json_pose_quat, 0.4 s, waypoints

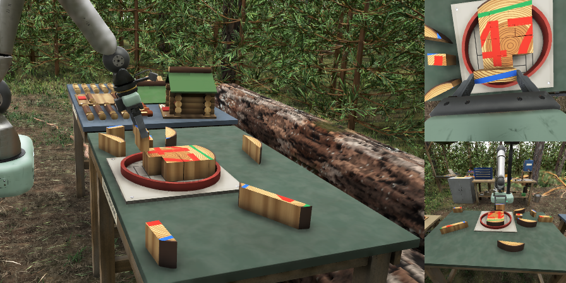R 451 27 143, 31 0 -95, -1 -100 0, 90. Base. Camera 170 -1289 497, 35 89 -28, 93 -36 4
{"arm": {"position": [0.451, 0.027, 0.143], "rotation": [0.000, 0.987, -0.007, 0.159], "gripper": 0.090}, "base": [0.000, 0.000, 0.000]}

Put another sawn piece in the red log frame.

{"arm": {"position": [0.442, 0.018, 0.140], "rotation": [0.000, 0.988, -0.001, 0.156], "gripper": 0.080}}
